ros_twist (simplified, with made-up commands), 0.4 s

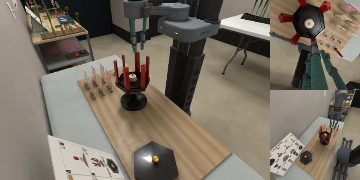R 443 136 297, 0 1 -100, 93 -38 0, 36. Base. Camera 809 723 594, -39 -67 -63, -85 53 -3

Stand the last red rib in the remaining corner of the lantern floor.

twist: {linear: {x: -0.038, y: -0.199, z: 0.071}, angular: {x: 0.00, y: -0.01, z: -0.50}}
gripper: {position: 0.036}
cmd_vel: {linear: {x: 0.000, y: 0.000}, angular: {z: 0.000}}
